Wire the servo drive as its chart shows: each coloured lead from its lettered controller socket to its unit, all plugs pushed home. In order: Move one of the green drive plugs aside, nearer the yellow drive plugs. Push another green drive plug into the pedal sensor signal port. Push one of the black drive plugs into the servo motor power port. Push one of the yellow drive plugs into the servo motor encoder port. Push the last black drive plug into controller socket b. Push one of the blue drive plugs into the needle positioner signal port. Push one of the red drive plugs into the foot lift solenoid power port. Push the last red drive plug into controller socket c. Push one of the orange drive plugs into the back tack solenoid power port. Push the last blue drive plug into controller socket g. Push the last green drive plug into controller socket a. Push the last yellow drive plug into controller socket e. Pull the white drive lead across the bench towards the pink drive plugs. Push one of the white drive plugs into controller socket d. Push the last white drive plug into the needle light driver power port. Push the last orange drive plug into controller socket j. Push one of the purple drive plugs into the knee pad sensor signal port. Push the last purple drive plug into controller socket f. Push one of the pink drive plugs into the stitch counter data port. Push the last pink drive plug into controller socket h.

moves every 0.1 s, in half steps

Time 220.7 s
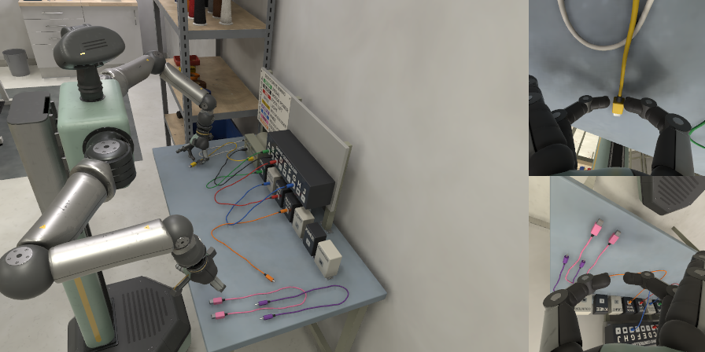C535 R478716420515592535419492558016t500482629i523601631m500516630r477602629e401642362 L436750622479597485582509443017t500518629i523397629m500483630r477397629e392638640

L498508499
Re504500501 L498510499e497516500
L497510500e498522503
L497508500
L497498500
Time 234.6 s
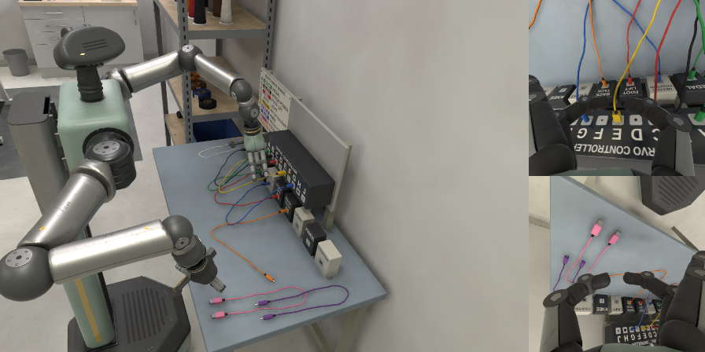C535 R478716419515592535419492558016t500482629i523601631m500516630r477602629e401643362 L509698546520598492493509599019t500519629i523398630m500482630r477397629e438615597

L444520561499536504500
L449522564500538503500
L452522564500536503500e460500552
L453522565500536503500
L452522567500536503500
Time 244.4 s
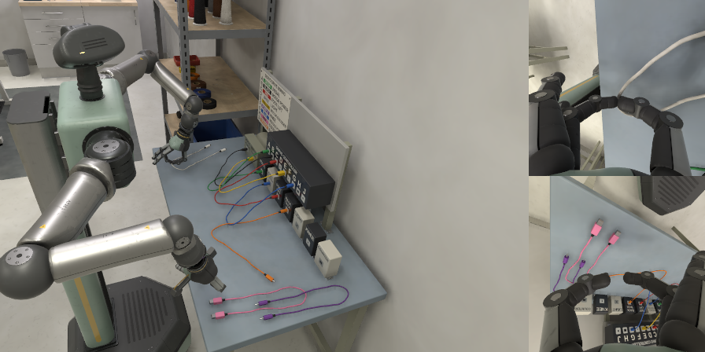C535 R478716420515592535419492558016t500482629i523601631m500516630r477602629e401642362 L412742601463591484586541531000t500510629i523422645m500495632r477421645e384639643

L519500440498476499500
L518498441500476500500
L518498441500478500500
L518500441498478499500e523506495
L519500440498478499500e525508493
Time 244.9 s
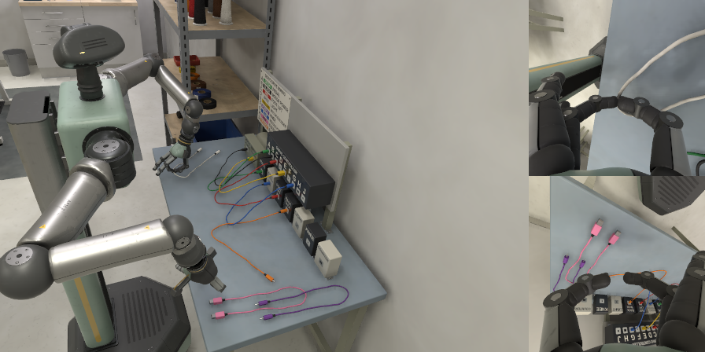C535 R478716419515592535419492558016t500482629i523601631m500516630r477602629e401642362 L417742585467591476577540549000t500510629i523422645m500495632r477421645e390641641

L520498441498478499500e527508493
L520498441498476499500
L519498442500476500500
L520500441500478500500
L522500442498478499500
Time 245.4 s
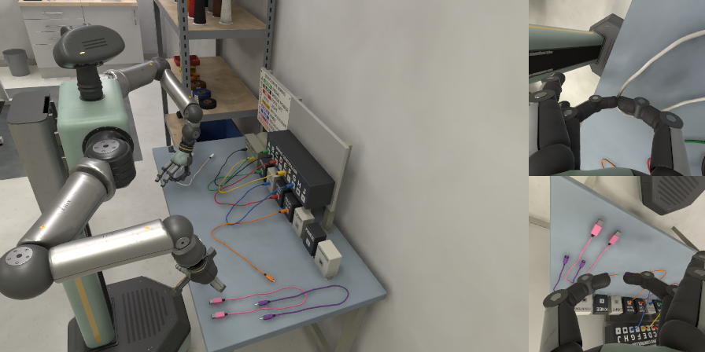C535 R478716419515592535419492558016t500482629i523601631m500516630r477602629e401642362 L424742568473592470565540565000t500510629i523422645m500495632r477421645e398644638

L522498442498478499500
L522498442498478499500
L522498442500476500500
L522498442500476500500
L522498442498478499500
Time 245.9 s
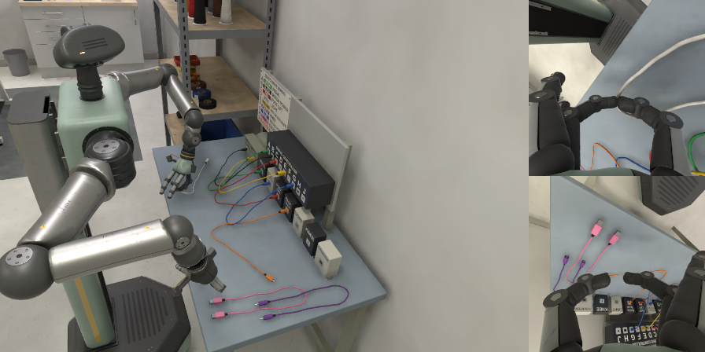C535 R478716419515592535419492558016t500482629i523601631m500516630r477602629e401642362 L431742552481591464549540577000t500510629i523422645m500495632r477421645e406649634

L522498445498478499500
L521498444500478500500
L524500443500478500500
L524500443498476499500
L521498444498476499500
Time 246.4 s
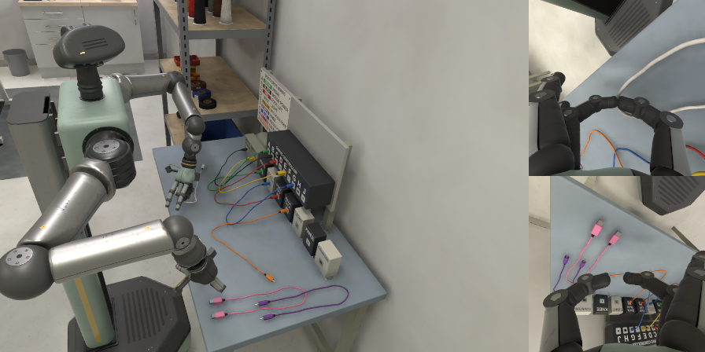C535 R478716419515592535419492558016t500482629i523601631m500516630r477602629e401642362 L437742537488591461533541585000t500510629i523422645m500495632r477421645e415654627

L522496442500478500500
L524498443500478500500
L524498443500478497500
L521498444500478497500e537508462
L521498444500478500500e539510456
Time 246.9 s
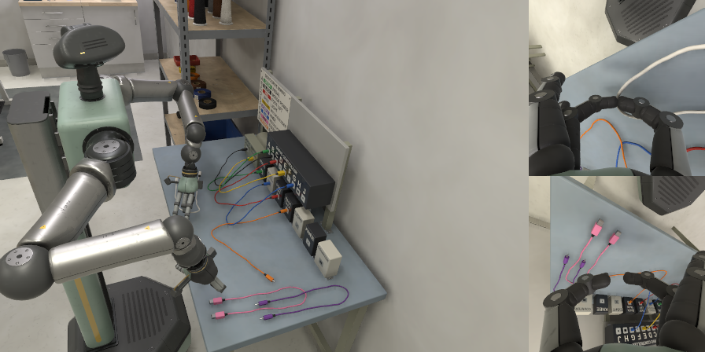C535 R478716419515592535419492558016t500482629i523601631m500516630r477602629e401642362 L445742519498591459512541591000t500510629i523422645m500495632r477421645e426658617

L524500443500478500500e536514457
L524502443500476500500
L524504443500476500500
L521512446500478497500
L519520450500478497500
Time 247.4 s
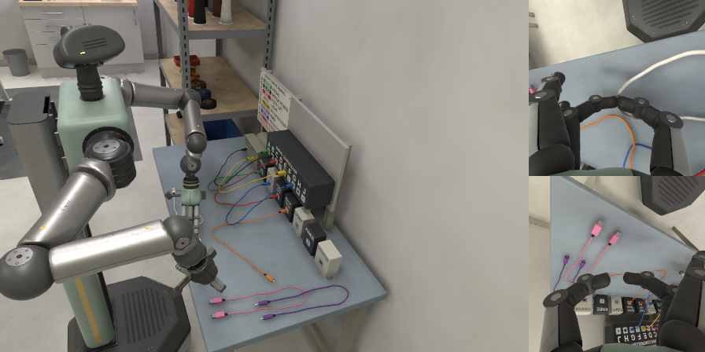C535 R478716419515592535419492558016t500482629i523601631m500516630r477602629e401642362 L452744504507591460492540591000t500510629i523422645m500495631r477421645e435663604

L515530459500480500500
L509538477500484500500
L501534491498490499500
L498518499
hold
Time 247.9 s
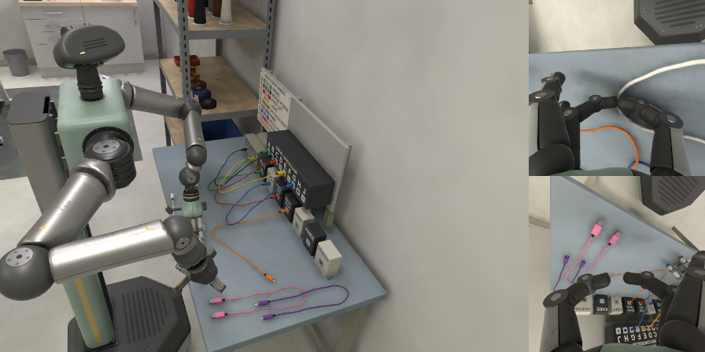C535 R478716419515592535419492558016t500482629i523601631m500516630r477602629e401642362 L455751497511591461481541589000t500509629i523422645m500495632r477421645e436670597

L497502500501500498500
hold
hold
L499498502
hold
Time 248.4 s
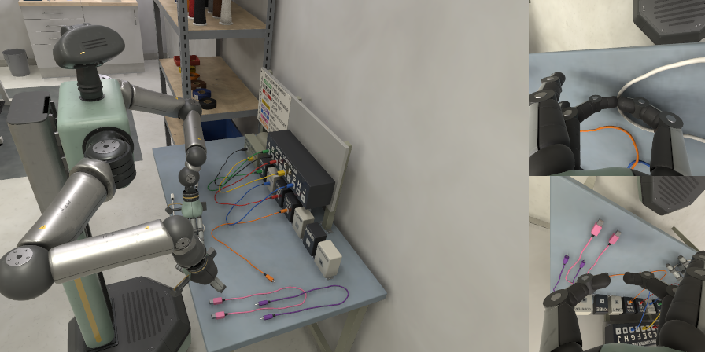C535 R478716419515592535419492558016t500482629i523601631m500516630r477602629e401642362 L455751497512592462481540590000t500509629i523422645m500495632r477421645e436670597

L497500500500500500500
hold
L497498500
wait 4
Lt500493495i500498499m500512492r500499499
Lt500499497i500489494m500503495r500490494
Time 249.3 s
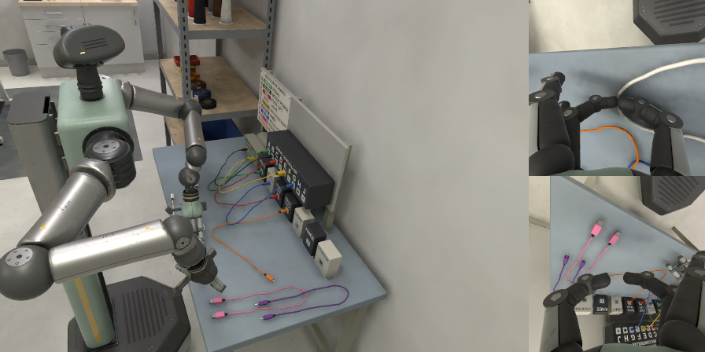C535 R478716419515592535419492558016t500482629i523601631m500516630r477602629e401642362 L455751497512592462481540590000t500509629i523421645m500495632r477421645e436670597

Lt500507499i500480488m500492498r500483489
Lt500511500i500482489m500487499r500482489
Lt500511501i500487491m500486501r500487491
Lt500510502i500492493m500492501r500491493
Lt500508502
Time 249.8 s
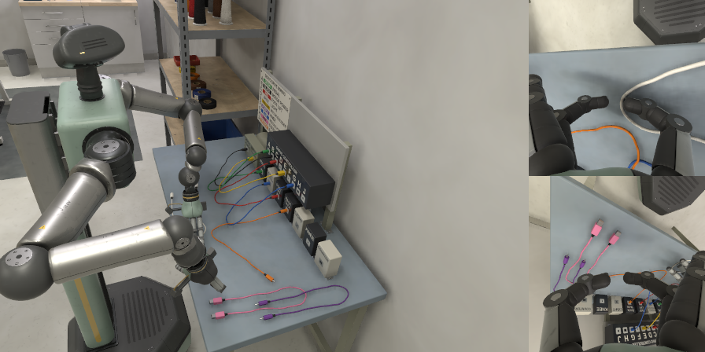C535 R478716419515592535419492558016t500482629i523601631m500516630r477602629e401642362 L455751497512592462481540590019t500518628i523400631m500482631r477402633e436670597

Lt500507502
hold
Lt500506502r500496496
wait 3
L497502505
L497496505497500500500t500505503
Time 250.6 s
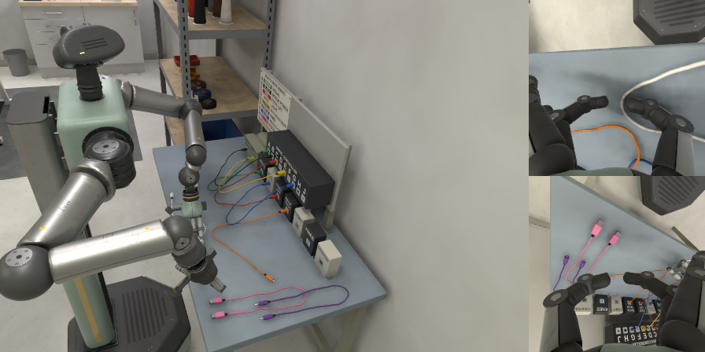C535 R478716419515592535419492558016t500482629i523601631m500516630r477602629e401642362 L455750497512592462481539590022t500521628i523398629m500482630r477401633e437669596

L497486505
L498472503498500499500
L497458500t500498499
L496454499t500496498
L497456500
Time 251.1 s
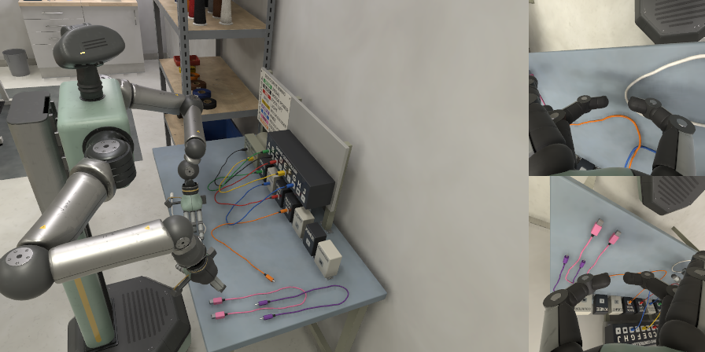C535 R478716419515592535419492558016t500482629i523601631m500516630r477602629e401642362 L455742498512591461481540589024t500523630i523398629m500482630r477401633e437665598

L499466502t500497499
L499482502
hold
hold
R500500524 L505478503m500501500
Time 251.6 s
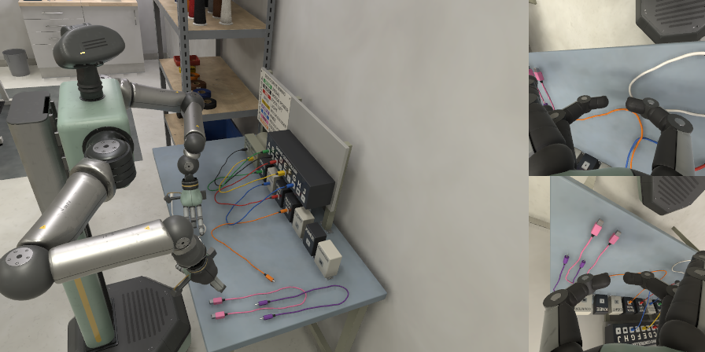C535 R478716419515592535419492558016t500482629i523601631m500516630r477602629e401642362 L455738498512591461481540589022t500521629i523398629m500482630r477401633e438663598

R506502551 L514458515
R521504574500496500500 L518458550501502498500t500497498i500501502m500506497r500498498
R534506590500494500500 L518470584504504498500t500501500i500499500m500501500r500496496e471460561
R539506600497492500500 L517480603506506495500t500497499i500502502m500504498r500497497
R540506602497488500500 L516486608506506495500t500499501i500500499m500498502r500498498
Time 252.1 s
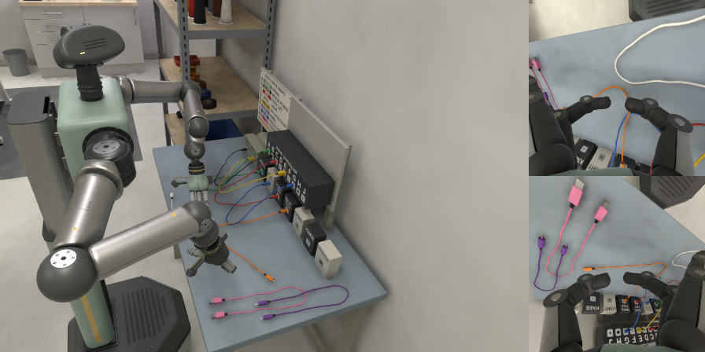C535 R484717437514593535417492555016t500482629i523601631m500516630r477602629e424641363 L459730510513592463483539591017t500520628i523397629m500485629r477402633e433654610

R534506603500486500500 L512488607508506496500m500498501
R530506603500486500500 L510488606509506494500
R524506603497486500500 L506488605507506493500i500498498
R519506607497486500500 L505488607507506493500e436472555
R508506609499484502500e610492574 L502488610509506494500
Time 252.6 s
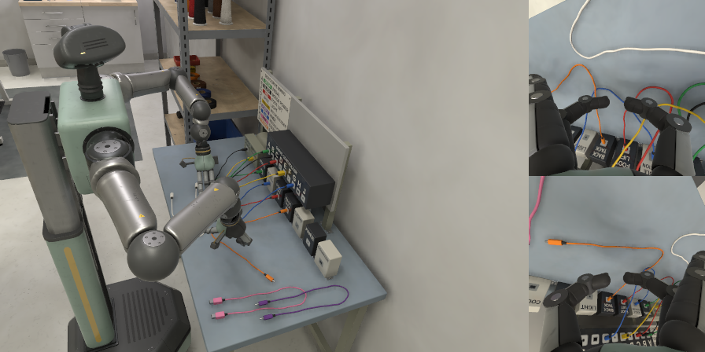C535 R493720468507594534410492543016t500482629i523601631m500516630r477602629e460640377 L463726543517594469491532594018t500519629i523402633m500483630r477404635e415647628

R498506606498484499500e602492581 L499488608509506494500i500498498
R482508605498482499500e590494587 L493488606507506493500i500495496
R465510603497482500500e585500595 L486490608507506493500
R455508598497482500500e573500597 L482488608507506493500
R444510595497482500500e565500601 L476488606509506491500
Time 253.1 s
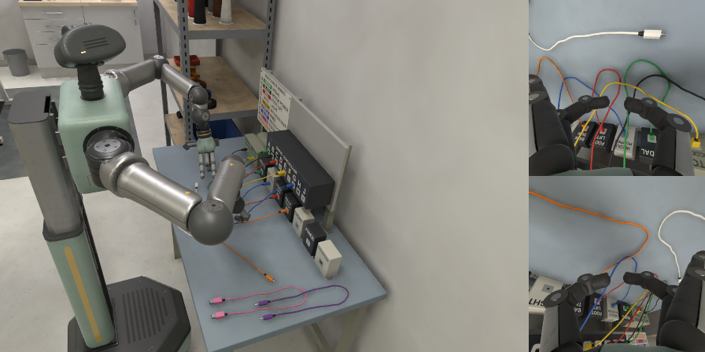C535 R488723496501595532404492527016t500482629i523601631m500516630r477602629e484639401 L461723573521595475499526597018t500519629i523399631m500483630r477404635e393642640

R438510591497482500500 L470486604509506491500i500498498
R433508587500482500500 L463486599507506493500
R429508582500484500500 L454486595507506493500
R425508577497484500500 L444488588509506491500i500498498
R422508572497484500500 L429488575507506493500i500497497
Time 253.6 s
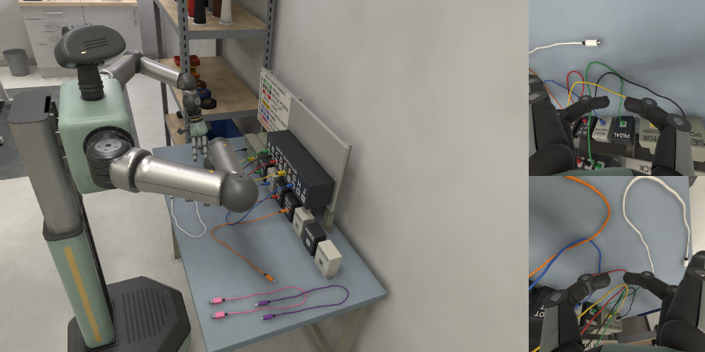C535 R469726520496595530401492512016t500482629i523601631m500516630r477602629e496641432 L450720600527594480507519598018t500519629i523400631m500483630r477404635e365640645

R418508569497484500500e515502616 L416488563506504495500
R415508567500484500500 L407488551507504493500
R413508563500484500500 L400490539505504493500
R411510559497484500500 L397490530503504495500
R409512558497484500500 L397490527505504496500
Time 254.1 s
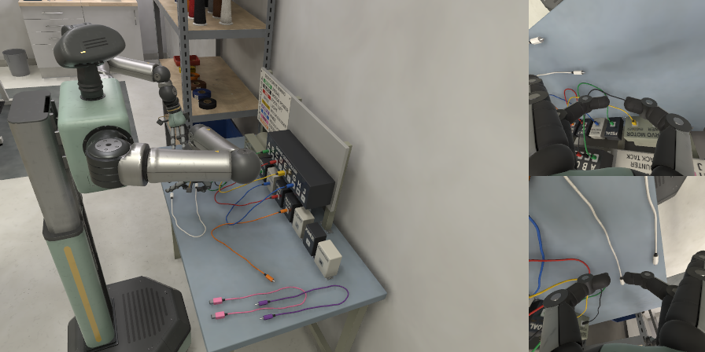C535 R446729539492596526400492496016t500482629i523601631m500516630r477602629e497643464 L424717614532593484512513598018t500519629i523399631m500483630r477404635e330639637

R412520555498486499500 L397492524505502496500e385504437
R415530547498486499500 L396492519503502495500e385508423
R418548532499486502500 L397492517503502495500
R428562518499486502500 L400492517502502497500
R455560505500490500500 L425492522502502497500
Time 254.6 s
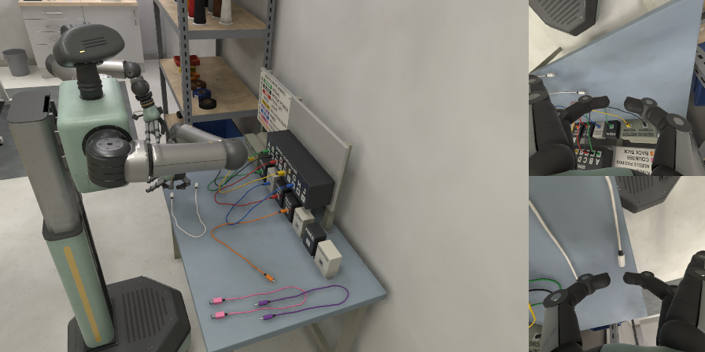C535 R425738550488597523402492484016t500482629i523601631m500516630r477602629e487652489 L398716620535593486514509599018t500519629i523399631m500483630r477404635e299639615

R481548496501494498500 L454494526
R495528494 L480496518
hold
R500500497
hold
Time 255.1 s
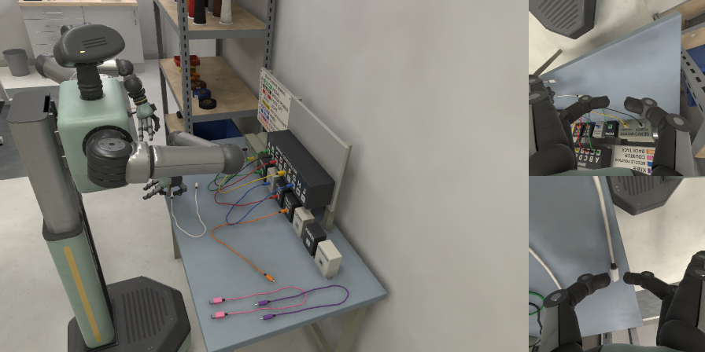C535 R421747550488597522402492480016t500482629i523601631m500516630r477602629e485657490 L390715625536592486515509598018t500519629i523399631m500483630r477404635e295638610

hold
hold
R500498497
L501498496
R500498497
hold
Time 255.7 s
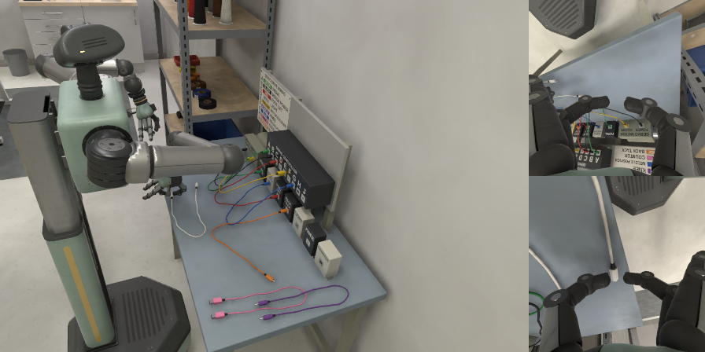C535 R421747550488597522402492480016t500482629i523601631m500516630r477602629e485657490 L390715624536592486515509598018t500519629i523399631m500483630r477404635e295638610

hold
R500500497
R500504497
R501506496
R501506496
R500508497499500502500
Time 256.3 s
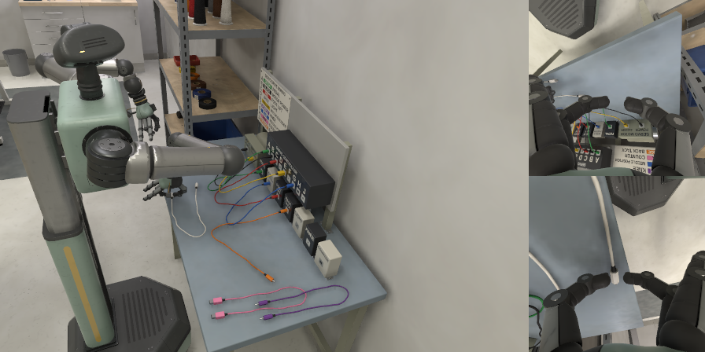C535 R421749549488597522402492480016t500482629i523601631m500516630r477602629e486658490 L390715624536592486515509598018t500519629i523399631m500483630r477404635e295638610

R500508497
R500508497500498500500e502498501
R500508497
R500508497
R498508499
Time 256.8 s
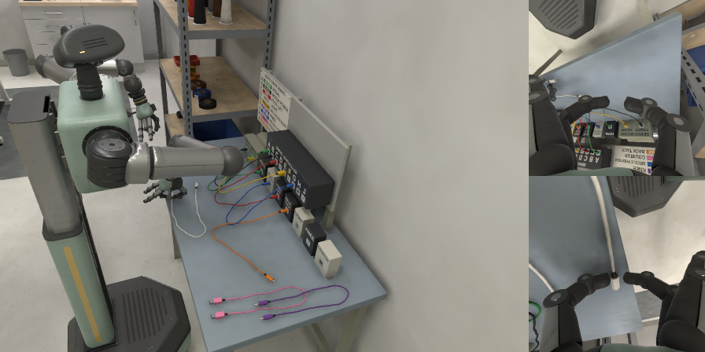C535 R421751549487597522402492479016t500482629i523601631m500516630r477602629e485659490 L390715624536592486515509598018t500519629i523399631m500483630r477404635e295638610

R500508500
R500508497
R500508497
R500508497
R497508498
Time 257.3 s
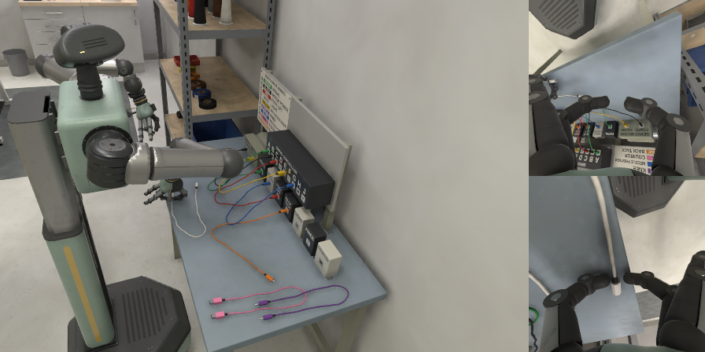C535 R422754549487597522402492480016t500483628i523601631m500516630r477602629e485661490 L390715624536592486515509598018t500519629i523399631m500483630r477404635e295638610

R498508499
R498498496
R498496496
hold
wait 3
Rt500503500i500502498m500497500
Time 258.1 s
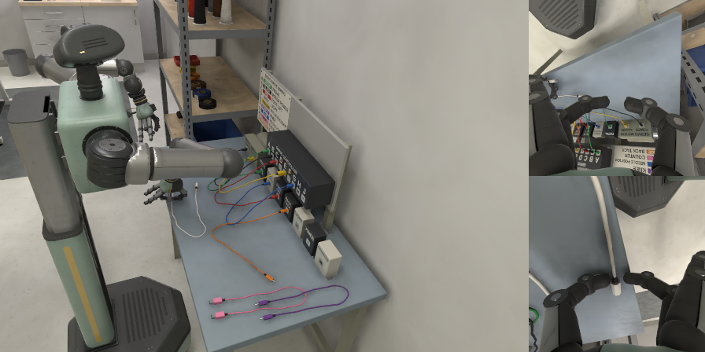C535 R421754549487597522402492480016t500483629i523601631m500516630r477602629e485661490 L390715624536592486515509598018t500519629i523399631m500483630r477404635e295638610

Rt500504500m500495500
Rt500504500
Rt500504500i500502498m500495500
Rt500503500m500495500
Rt500503500m500495500
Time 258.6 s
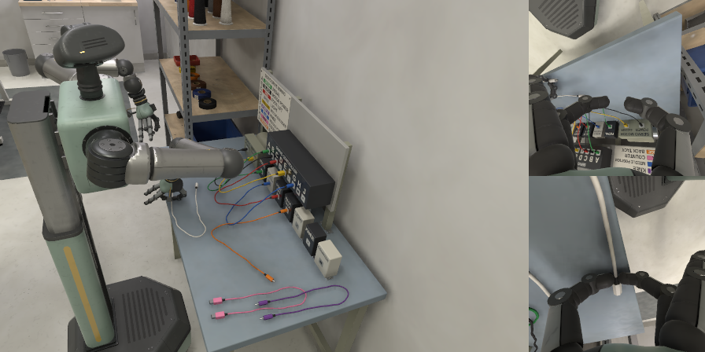C535 R421754549487597522402492480004t500487629i523600631m500509631r477602629e485661490 L390715624536592486515509598018t500519629i523399631m500483630r477404635e295638610

Rt500504500m500495500
Rt500501499i500502498m500497498r500500501
Rt500507495i500499500m500488492r500497503
Rt500512492i500497503m500480486r500494505
Rt500513491i500495504m500479485r500494505
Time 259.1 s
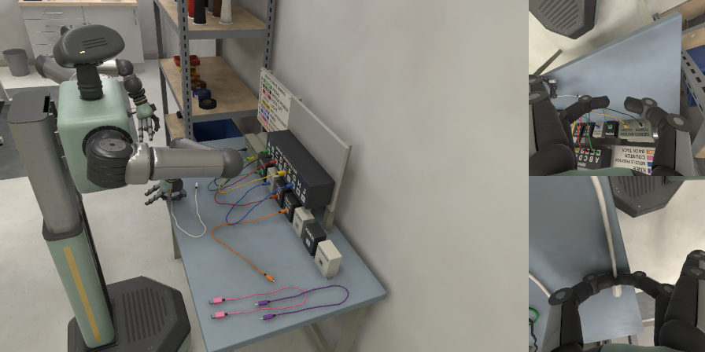C535 R422754549487597522402492480000t500489628i523597635m500506630r477599632e485661490 L390715624536592486515509598018t500519629i523399631m500483630r477404635e295638610

Ri500495504r500494505
Rt500510494i500494504m500484490r500494505
Rt500506497i500494504m500490494r500493505
Rm500490495r500493505
Ri500508493m500490494r500508493
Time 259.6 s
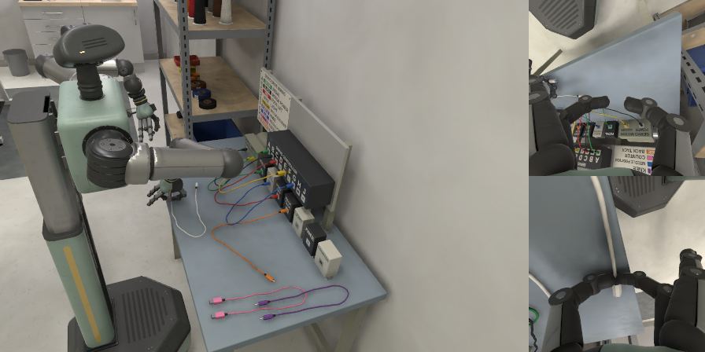C535 R421754549487597522402492480000t500489629i523589640m500507631r477590639e485661490 L390715624536592486515509598018t500519629i523399631m500483630r477404635e295638610

Ri500509493r500510492
Ri500510492
Ri500509493r500507494
hold
hold
hold
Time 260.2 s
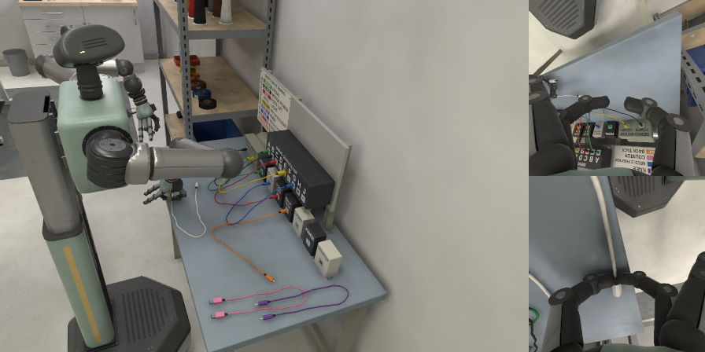C535 R421754549487597522402492480000t500489629i523604628m500507631r477603628e485661490 L390715624536592486515509598018t500519629i523399631m500483630r477404635e295638610

hold
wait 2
R500474497
R500444497500502500500
R510422497500510500500
R522412496500520500500
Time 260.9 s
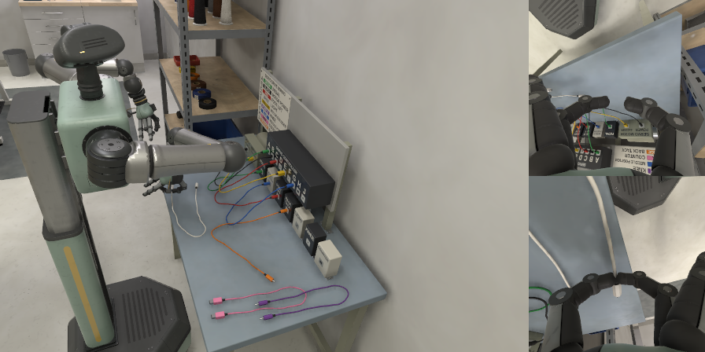C535 R423741549489597523401492485000t500489629i523604628m500507631r477603628e487654490 L390715624536592486515509598018t500519629i523399631m500483630r477404635e295638610

R540416496497528500500
R557424496497534500500e517422480
R574440496497536500500e517416470
R584452496497536500500e516438460
R587460496496536502500 Le502500501
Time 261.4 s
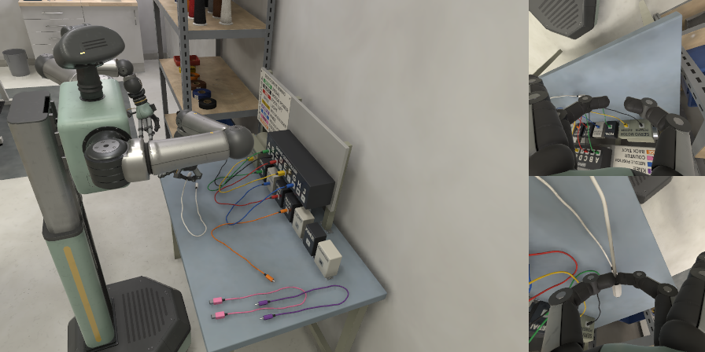C535 R442724549496597523402491518000t500489629i523604628m500507631r477603628e492636481 L390715624536592486515509598018t500519629i523399631m500483630r477404635e295639610

R588462494496536502500
R591466494497538500500
R590470495497538500500e506458465
R591464496497536500500e502452470
R590464495497536500500e503464468
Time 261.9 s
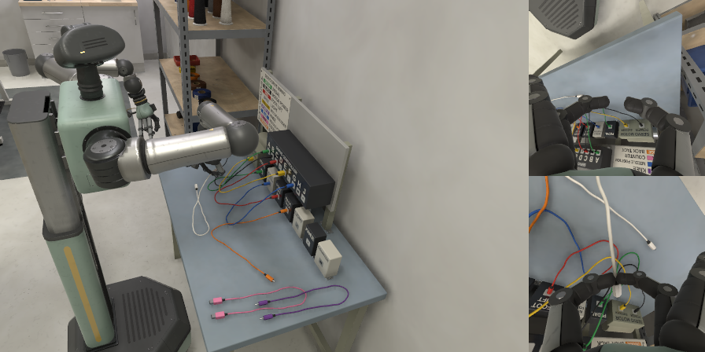C535 R465715548501598520413491548000t500489629i523604628m500507631r477603628e495626470 L390715624536592486515509598018t500519629i523399631m500483630r477404635e295638610

R591466494497538500500e500462473
R591466494497538500500e496458482
R591464496499536502500e496468485
R591468496499536502500e497480490
R593476498498536503500
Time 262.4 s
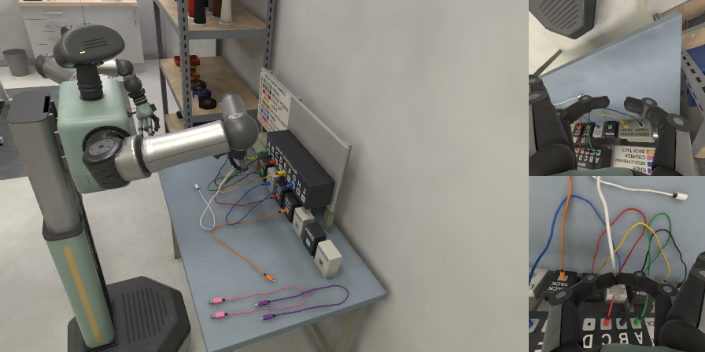C535 R493706547506598517438491578000t500489629i523604628m500507631r477603628e494617464 L390715624536592486515509598018t500519629i523399631m500483630r477404635e295638610

R594484503499536502500e494488515
R592500509499538502500e491488526
R586514515499534502500e492504539
R566522515500520500500e496520539
R547524514500510500500e497520528
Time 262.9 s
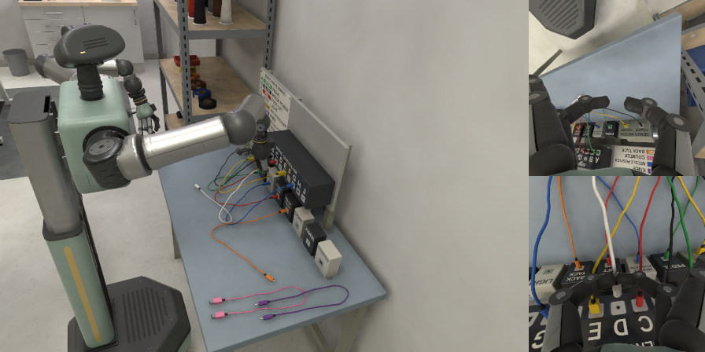C535 R515708551508599513461491592000t500489629i523604628m500507631r477603628e493618471 L390715624536592486515509598018t500519629i523399631m500483630r477404635e295639610

R523516506
R506504499
hold
hold
R500498497501500498500
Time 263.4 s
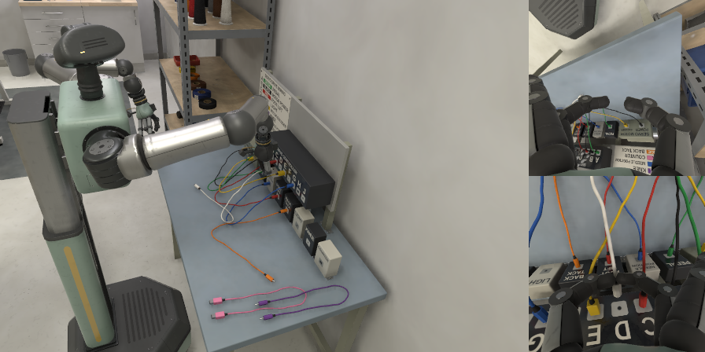C535 R517710551509599513462491592000t500489629i523604628m500507631r477603628e492619473 L390715624536592486515509598018t500519629i523399631m500483630r477404635e295638609

R503498500
R504496501502500497500
R506496502501500496500
R506496502501500496500
R506496502501500496500
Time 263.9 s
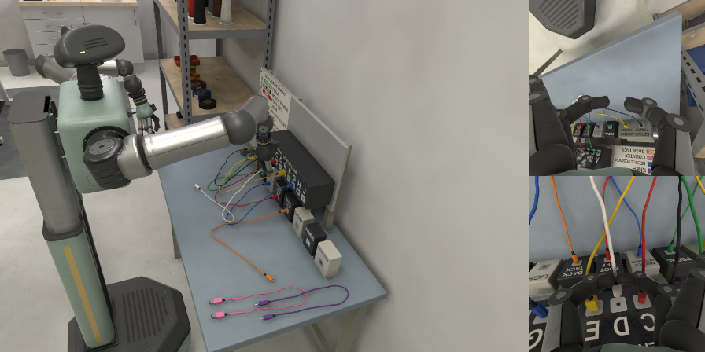C535 R519709552512598514462491592000t500489629i523604628m500507631r477603628e492619473 L390715624536592486515509598018t500519629i523399631m500483630r477404635e295638610

R507496500503502495500
R507496500503502495500
R507496500
R506498502
R506498502
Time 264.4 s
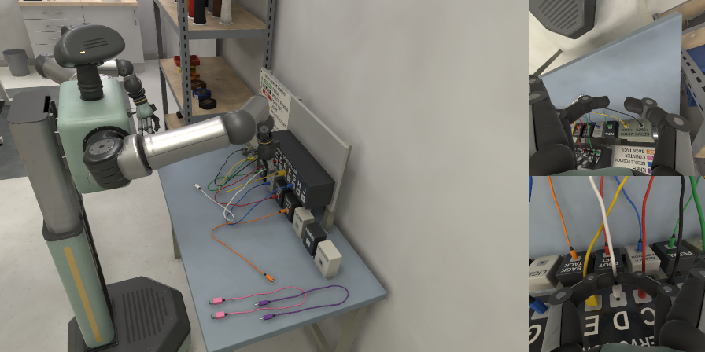C535 R521709554514598515463491592000t500489629i523604628m500507631r477603628e492619473 L390715624536592486515509598018t500519629i523399631m500483630r477404635e295638609

R506498502
R507498500
R507500500501500498500
R507498500
R506498499
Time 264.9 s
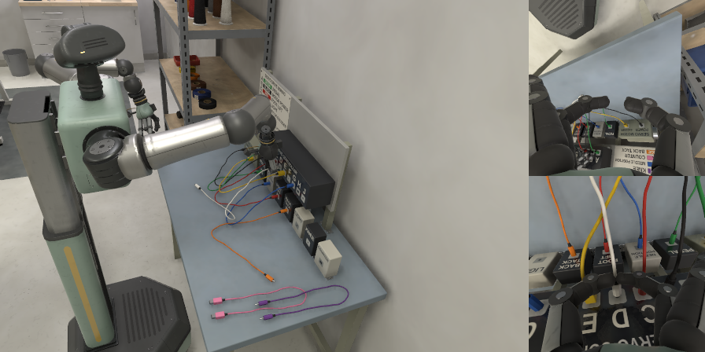C535 R523709554515598516462491592000t500489629i523604628m500507631r477603628e492619475 L390715624536592486515509598018t500519629i523399631m500483630r477404635e295638609

R507498500
R507498500
R509498501
R512498501
R515498503
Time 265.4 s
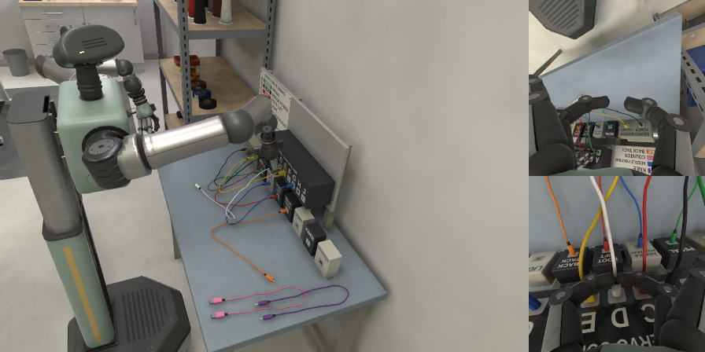C535 R524709555514598516462491592000t500489629i523604628m500507631r477603628e492620476 L390715624536592486515509598018t500519629i523399631m500483630r477404635e295638610

R518496503
R519496504i500501499
R522496504
R519498504
R524498505i500501499
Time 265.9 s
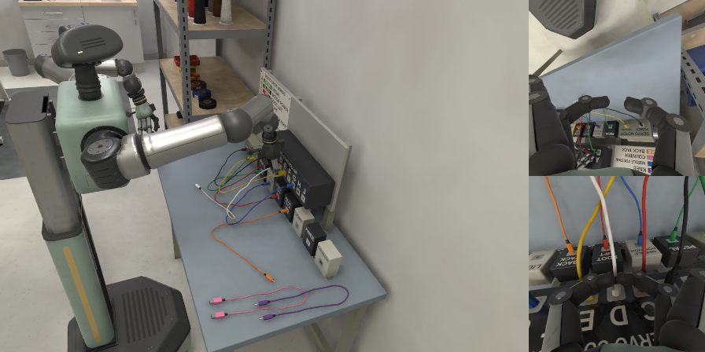C535 R526709556514598515463491592000t500489629i523604628m500507631r477603628e491621478 L389715624536592486515509599018t500519629i523399631m500483630r477404635e295638610

R528498505
R531498508t500505497
R506502499500500500500
R504500498
hold
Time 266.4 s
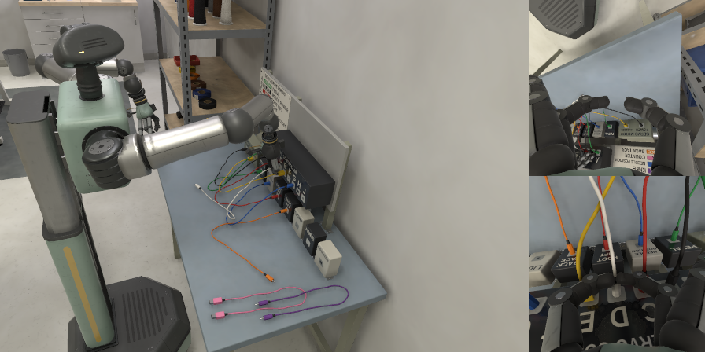C535 R526709556514598514463492593000t500488629i523604628m500506630r477603628e491621478 L390715624536592486515509598018t500519629i523399631m500483630r477404635e295638610

hold
hold
hold
R508496499501498498500t500499500i500499501m500505500r500499501
R507494497t500495500m500510500
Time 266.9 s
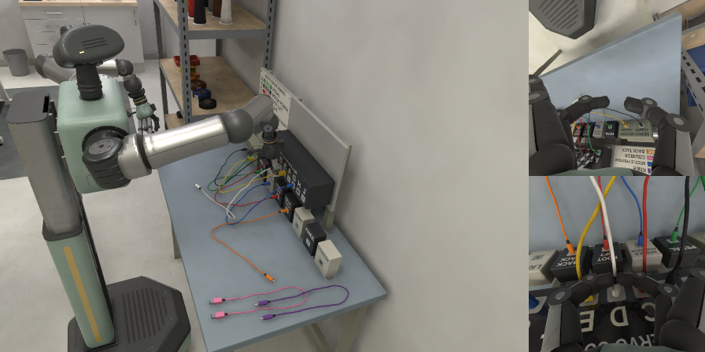C535 R526709556515598515463492592002t500488629i523604628m500508630r477603628e491621478 L390715624536592486515509598018t500519629i523399631m500483630r477404635e295638610

Rt500491500m500514500
Rt500490500
Rt500491501m500504500
Rt500492501
Rt500493502m500498500
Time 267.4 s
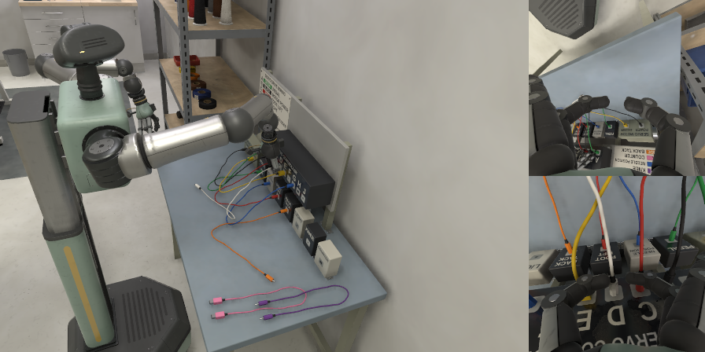C535 R525709556515598515463491592019t500482627i523603629m500519630r477603629e491620478 L390715624536592486515509598018t500519629i523399631m500483630r477404635e295638610

hold
hold
R509496491t500494503
R507494490
R507492490
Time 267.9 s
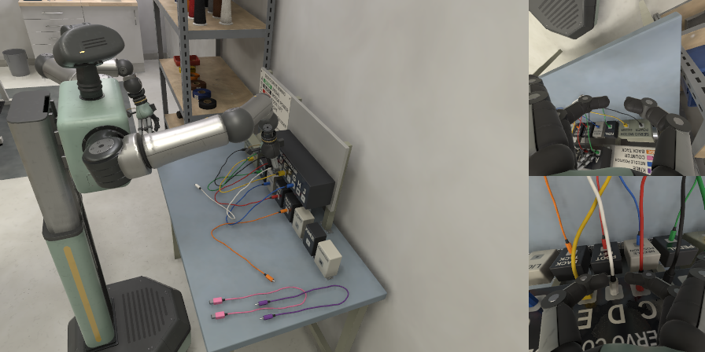C535 R525708556515598515463491592020t500480629i523603629m500517630r477603629e491620477 L390715624536592486515509598018t500519629i523399631m500483630r477404635e295638610

R505486489t500495503
R498474489
R485462487502496501500
R465456480500484500500t500503499
R450462474501474498500t500505498
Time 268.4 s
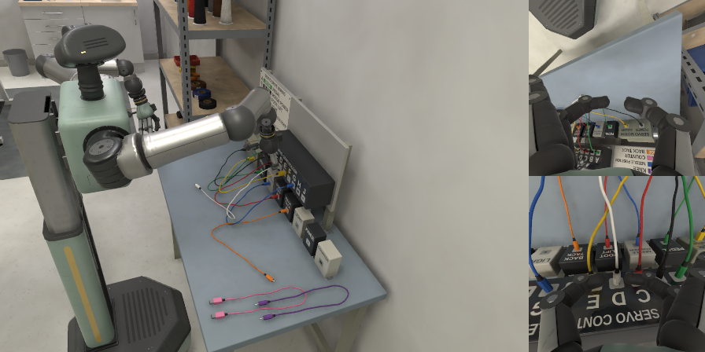C535 R521700553514598516456491589023t500477631i523603629m500517630r477603629e492615472 L390715624536592486515509598018t500519629i523399631m500483630r477404635e295638609

R441474475501468498500
R441490480500464500500e501482471
R441504490500464500500
R440512499500464500500
R440518504500464500500
